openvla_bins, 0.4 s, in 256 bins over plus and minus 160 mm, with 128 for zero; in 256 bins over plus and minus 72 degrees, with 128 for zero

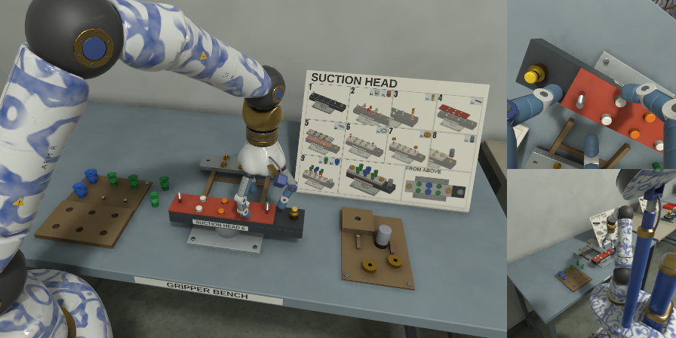R 14 65 824, -1 81 58, -99 -10 13, 71, tips 0 -43 146, 38 22 147, -38 22 147. Base. Camera 1494, 1 -81 -59

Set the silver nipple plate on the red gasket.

128 112 116 128 128 128 126 128 128 128 128 128 128 128 128 128 128 128 128
